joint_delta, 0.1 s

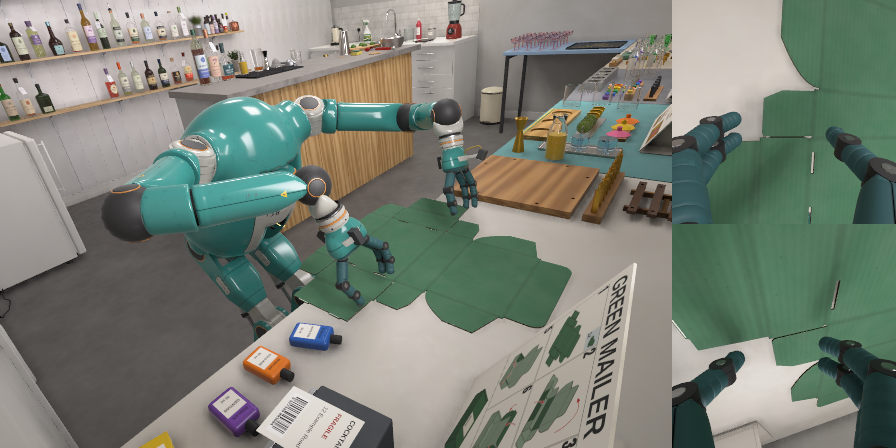R joints 102 83 -67 113 82 -66 -22, 574 -226 842, 37 18 -91, 13 96 24, 74, tips 0 -49 145, 12 42 146, -12 42 146. L joints 96 58 -47 93 -102 83 -41, 631 138 856, 30 -26 -92, -10 -97 24, 85, tips 0 52 146, 12 -50 147, -12 -51 147. Torso joints 343. Base. Camera 917 -777 1326, -53 70 -47, 83 55 -11

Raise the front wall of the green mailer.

R514483509568460459712497t500504500i500500500m500500500 L597384442342514596468499t500500500i500500500m500501500 B500500500
